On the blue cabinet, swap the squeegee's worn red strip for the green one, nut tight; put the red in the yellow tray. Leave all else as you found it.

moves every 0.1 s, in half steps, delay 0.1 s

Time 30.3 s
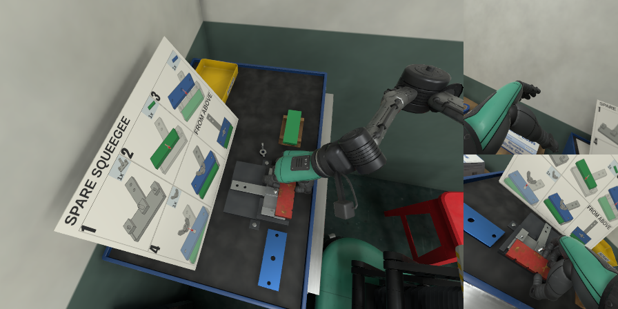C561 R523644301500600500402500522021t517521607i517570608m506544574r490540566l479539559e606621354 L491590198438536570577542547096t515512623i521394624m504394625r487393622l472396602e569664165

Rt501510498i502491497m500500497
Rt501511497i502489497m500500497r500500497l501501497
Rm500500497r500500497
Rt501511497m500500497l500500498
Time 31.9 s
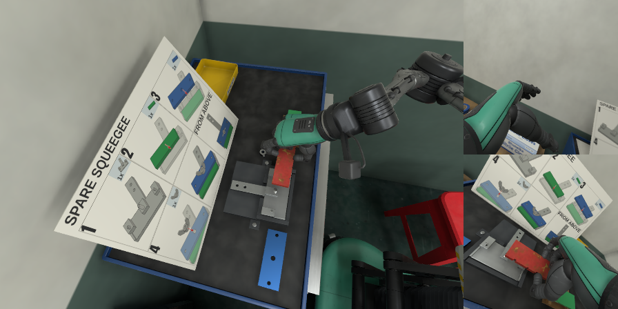C561 R522627321492600504405491529020t517522607i518569608m506545563r490542556l478542551e615613359 L491590198438536570578542547096t515512623i521394624m504394625r487393622l472396602e569664165

R489496610508514515500
R489496610508512515500
R489494610508512515500
R487496610508514515500
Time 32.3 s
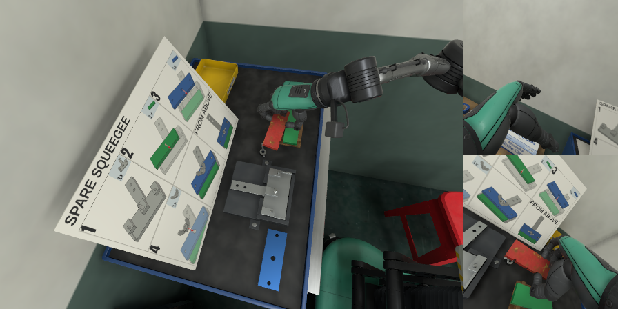C561 R519626344482598511409479537020t517522607i518569608m506545563r490543556l478542551e627610361 L491590197438536570578542547096t515512623i521394624m504394625r487393622l472396602e569664165

R476496607508514517500e522486502
R464498602508514517500e502496500
R447498594510514517500e480510498
R432502585510514519500
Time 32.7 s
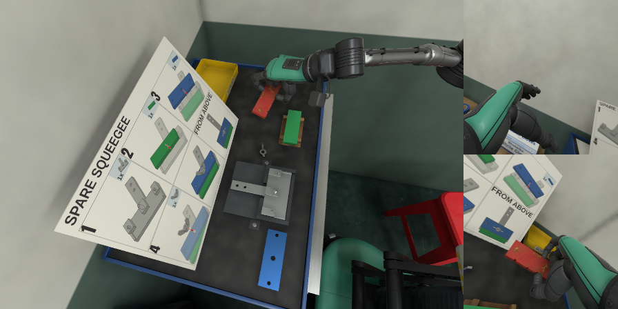C561 R515625364474595517415469543020t517522607i518569608m506545563r490543556l478542551e630608361 L491590198438536570577542547096t515512623i521394624m504394625r487393622l472396602e570664165

R417502572510514519500
R408502561508514517500
R402502550508514517500
R402504542510514517500
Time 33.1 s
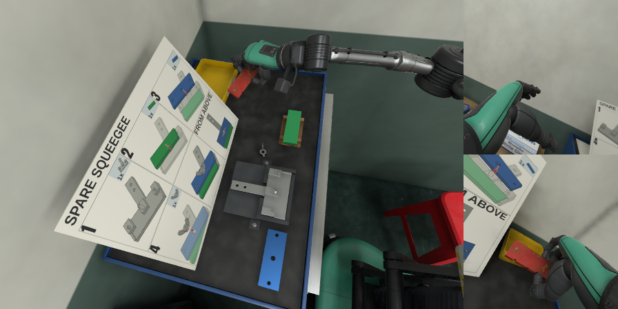C561 R497625382465590527425456550020t517522607i518569608m506545563r490543556l478542551e613616358 L491590198438536570578542547096t515512623i521394624m504394625r487393622l472396602e569664165

R407504535508512515500
R417502532507510513500
R434500525507508511500
R451500515505508510500
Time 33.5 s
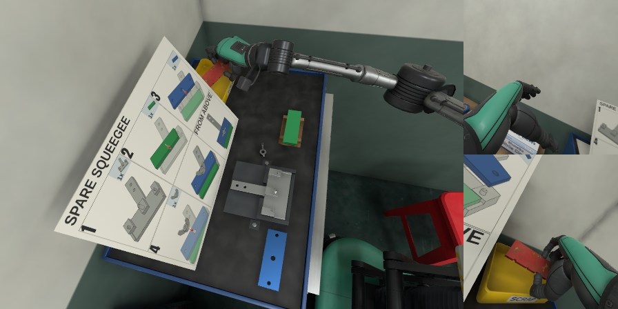C561 R479626391459585534434447553020t517522607i518569608m506545563r490543556l478542551e596619350 L491590198438536570578542547096t515512623i521394624m504394625r487393622l472396602e569664165

R473500507
hold
hold
hold
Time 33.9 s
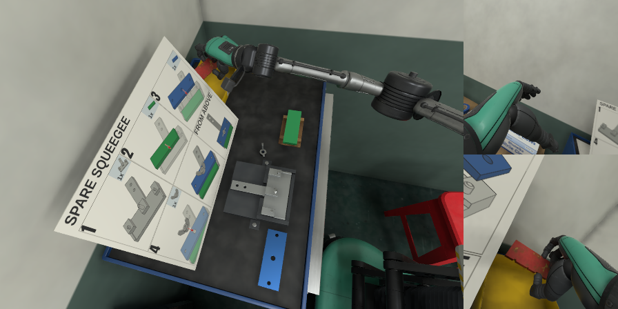C561 R474627393458583536437444554020t517522607i518569608m506545563r490543556l478542551e593619348 L491590198438536570578542547096t515512623i521394624m504394625r487393622l472396602e569664165

hold
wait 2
R500496500
hold
hold
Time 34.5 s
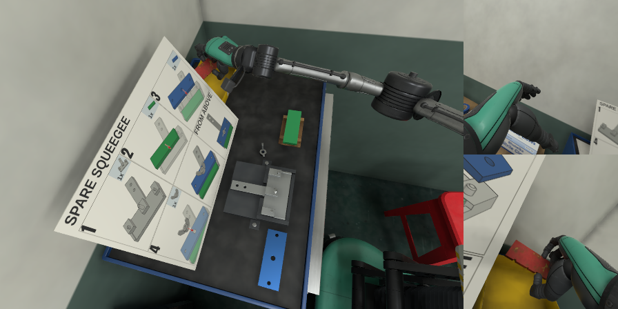C561 R474626393458583536437444554020t517522607i518569608m506545563r490543556l478542551e593618348 L491590198438536570578542547096t515512623i521394624m504394625r487393622l472396602e569664165

hold
R500508498495496494500
R500520500491492487500
R502534502484490479500
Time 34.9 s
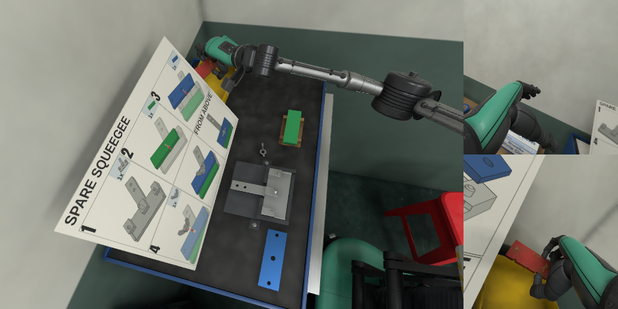C561 R474627393458584535436446554020t517522607i518569608m506545563r490543556l478542551e592618348 L491590198438536570578542547096t515512623i521394624m504394625r487393622l472396602e569664165

R502542502482488476500
R502544500484488477500
R500546500486492481500
R500544500488496485500
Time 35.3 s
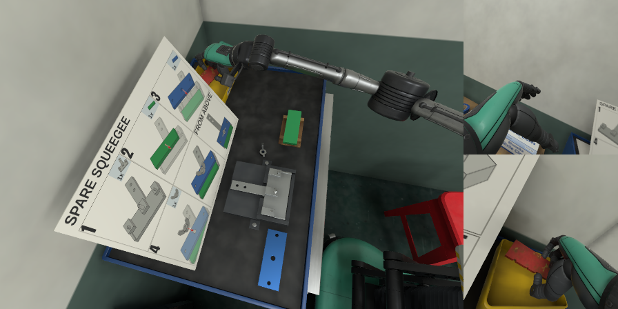C561 R474636392470593522424463553020t517522607i518569608m506545563r490543556l478542551e588616345 L491590198438536570578542547096t515512623i521394624m504394625r487393622l472396602e569664165

R500540500493498489500
R500532500495500492500t502511496i501489495
R500522502
R500510500498500498500
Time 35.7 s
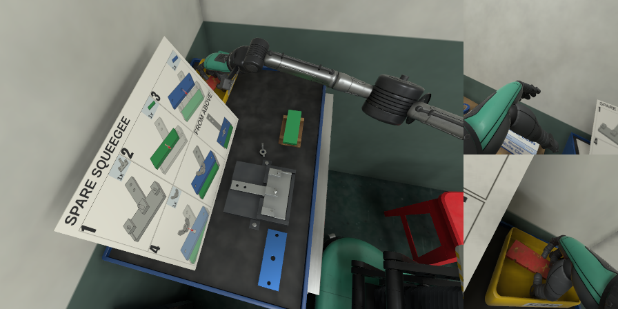C561 R474644392478596516420473554020t517522607i518569608m506545563r490543556l478542551e584615342 L491590198438536570578542547096t515512623i521394624m504394625r487393622l472396602e569664165

hold
hold
hold
Rt500506498i501494498
R500494502t499500500i500499500
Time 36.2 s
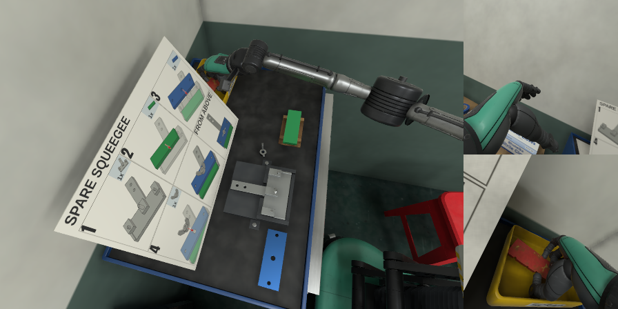C561 R474646392478597515420474554020t519522607i517569608m506545563r490543556l478542551e583615341 L491590198438536570578542547096t515512623i521394624m504394625r487393622l472396602e569664165

R500480500t500499500i500501500
R502464500500500502500t500498500i500502500
R514458497505498510500t500497500i500502500e535500531
R527458493510494515500t500497500i500502500
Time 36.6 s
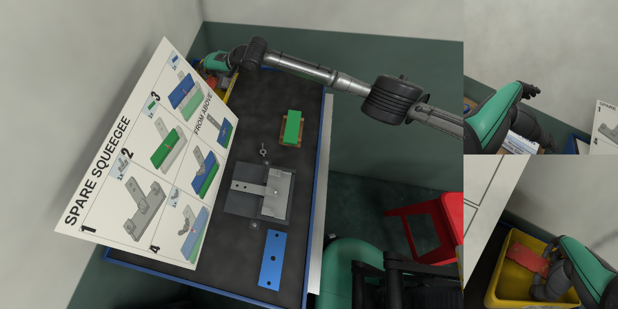C561 R474642392478596515420474554022t518521607i517571608m506545563r490543556l478542551e583614342 L491590198438536570578542547096t515512623i521394624m504394625r487393622l472396602e569664165

R533470493512492517500t498492503i499508501m500499504r500499502l500499501
R527480493510494515500t497491507i498511507m500498507r500498506l500498505
R514492495505496510500m500498507l500499504
Rm500500506
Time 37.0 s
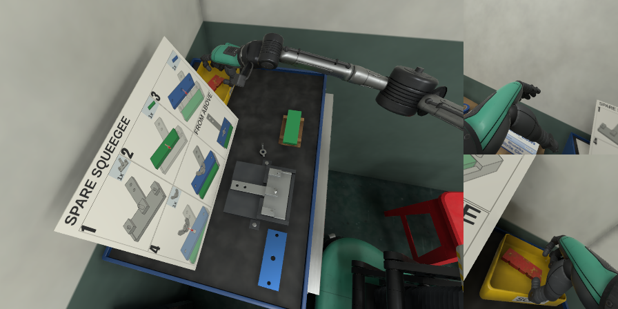C561 R480635391466592521422460548035t516512612i515582613m506543568r490541560l478540554e597618351 L491590198438536570578542547096t515512623i521394624m504394625r487393622l472396602e570664165

R500500500t499500501m500501504r500500502l500500502
Rm500501503r500500502
Rr500500502
Rm500500501r500500502l501500502
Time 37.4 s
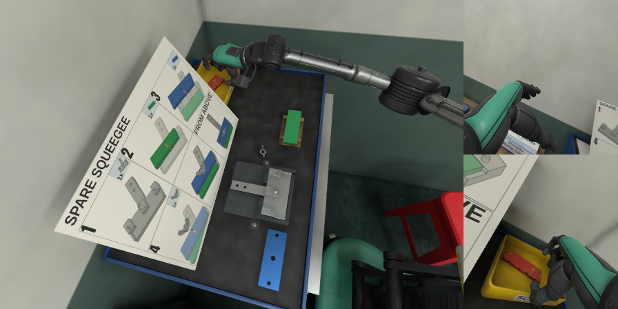C561 R480635391465591521422459548038t515511614i515583615m506543573r490540563l478540557e598618351 L491590198438536570578542547096t515512623i521394624m504394625r487393622l472396602e570664165

R502500500r500500502
Rr500500502
R502500500l500500501
Rl500499501
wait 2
R500494500 L502494500
R502478500e497496492 L502482500e498486504
